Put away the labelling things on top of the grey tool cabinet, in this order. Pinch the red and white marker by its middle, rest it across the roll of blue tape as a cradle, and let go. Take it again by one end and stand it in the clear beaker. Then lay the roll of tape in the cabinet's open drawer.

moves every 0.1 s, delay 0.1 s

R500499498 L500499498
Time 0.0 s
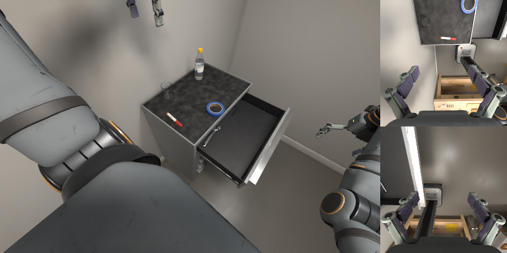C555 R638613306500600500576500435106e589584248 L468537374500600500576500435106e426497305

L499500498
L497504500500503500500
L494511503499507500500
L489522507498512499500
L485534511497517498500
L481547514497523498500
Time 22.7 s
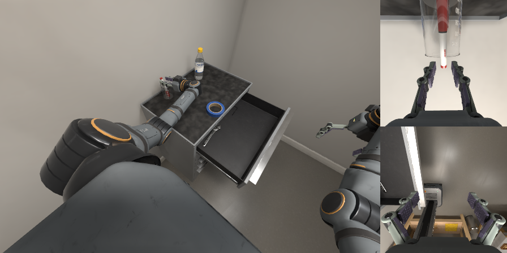C555 R638613306500600500576500435106e589584248 L463626421421521558441500419044e470606316

hold
L501496497
L511488490
L523479481500500499500
L536474474499497495500
L543475471499495490500
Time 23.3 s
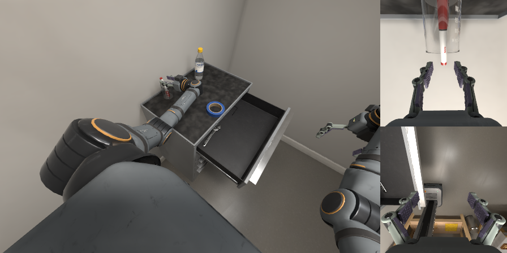C555 R638613306500600500576500435106e589584247 L465623419421521558441500420051e470607315

L543482475498492484500
L538492481498490480500
L533498487497488478500
L529503490497488477500
L529503490497488477500
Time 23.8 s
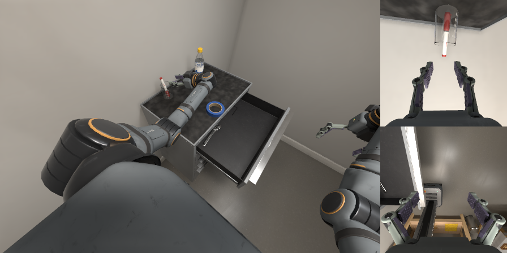C555 R638613306500600500576500435106e588584248 L480618412422537550449509414051e479605315

L528503490497488476500
L529503490497488476500
L529504490497488476500
L529506490497488476500
L529506491497489476500
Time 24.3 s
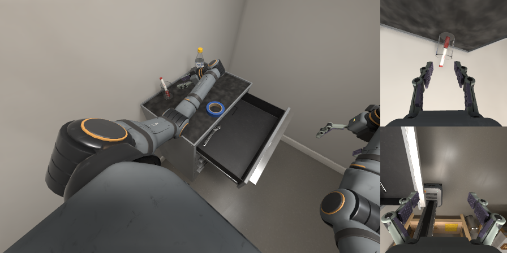C555 R638613306500600500576500435106e588584248 L491620409430561537467518407050e486597320

L529507491497489476500
L529507491497489476500
L529508490497488476500
L529509490497488476500
L529510491497488476500
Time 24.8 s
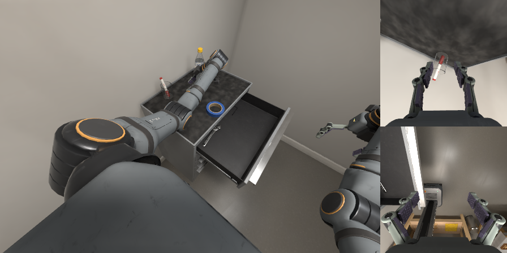C555 R638613306500600500576500435106e588584247 L502623406448582525488522403051e489592323

L529511491497489475500
L529511491497489475500
L529511491497489475500
L529512491497488476500
L529513491497488476500
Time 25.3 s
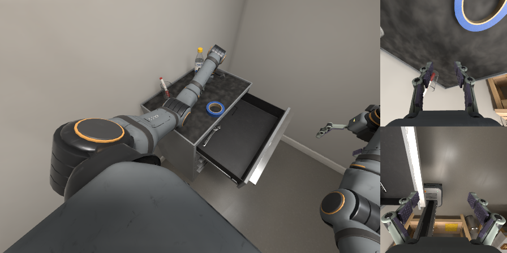C555 R638613306500600500576500435106e588584247 L513628403473595516510519402050e487590325

L529513491497488476500
L529514491497489476500
L528513492497489476500
L527512492497490478500
L523510493498491481500
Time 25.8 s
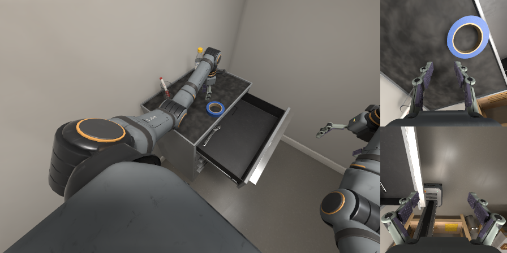C555 R638613306500600500576500435106e588584247 L525633400501600510529509405051e484592325

L519508494498493484500
L512505496499495489500
hold
hold
hold
